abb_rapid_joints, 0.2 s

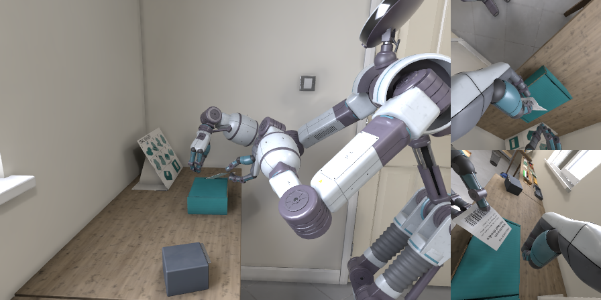R joints 70 19 -33 82 66 -82 -50, 814 -37 928, 13 3 -99, 15 99 5, 0, tips 18 49 149, 26 60 153, 6 59 151. L joints 66 27 -60 122 28 -97 -110, 657 -2 935, 92 -7 -38, 38 12 92, 17, tips 22 -40 153, 30 -77 154, 6 -76 154. Torso joints 479. Base. Camera 424 1212 1333, 20 -95 -24, -98 -21 1
T_ROB_R: MoveAbsJ [70.3,19.3,-33.0,82.0,65.7,-82.2,-49.6], vmax, fine, tool0;
T_ROB_R: g_MoveTo 0.0;
T_ROB_R: Set_thumb [18.0,48.8,149.0];
T_ROB_R: Set_index [25.8,60.0,152.6];
T_ROB_R: Set_middle [5.7,58.7,151.5];
T_ROB_L: MoveAbsJ [65.9,27.1,-59.9,122.5,27.5,-96.5,-109.8], vmax, fine, tool0;
T_ROB_L: g_MoveTo 16.5;
T_ROB_L: Set_thumb [21.5,-39.6,153.1];
T_ROB_L: Set_index [30.0,-76.5,154.2];
T_ROB_L: Set_middle [6.0,-76.5,154.1];
Set_torso [478.6];
Set_base [0.0,0.0,0.0];

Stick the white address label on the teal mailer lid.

T_ROB_R: MoveAbsJ [70.2,19.4,-33.0,82.2,65.5,-82.0,-49.7], vmax, fine, tool0;
T_ROB_R: g_MoveTo 0.4;
T_ROB_R: Set_thumb [21.3,51.9,147.5];
T_ROB_R: Set_index [30.8,56.5,151.1];
T_ROB_R: Set_middle [5.7,59.2,152.0];
T_ROB_L: MoveAbsJ [65.0,24.8,-57.9,119.7,26.4,-94.9,-105.4], vmax, fine, tool0;
T_ROB_L: g_MoveTo 16.4;
T_ROB_L: Set_thumb [21.5,-38.9,153.2];
T_ROB_L: Set_index [30.0,-76.4,154.1];
T_ROB_L: Set_middle [5.0,-75.5,154.6];
Set_base [0.1,0.0,0.0];
